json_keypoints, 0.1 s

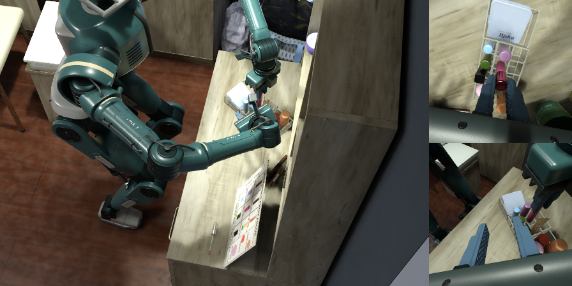R 469 -101 181, -39 69 -60, 74 63 24, 36. L 503 18 132, 0 1 -100, 57 82 1, 16. Base. Camera 556 -1139 1722, -9 51 -86, 98 18 1
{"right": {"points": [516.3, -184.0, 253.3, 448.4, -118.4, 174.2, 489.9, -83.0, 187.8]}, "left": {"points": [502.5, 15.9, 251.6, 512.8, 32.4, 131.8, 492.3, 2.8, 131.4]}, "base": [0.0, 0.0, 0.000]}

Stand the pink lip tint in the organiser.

{"right": {"points": [516.3, -183.9, 253.0, 448.3, -118.2, 173.9, 489.8, -82.9, 187.5]}, "left": {"points": [502.5, 15.9, 244.4, 508.3, 25.9, 124.5, 496.6, 9.1, 124.3]}, "base": [0.0, 0.1, 0.000]}
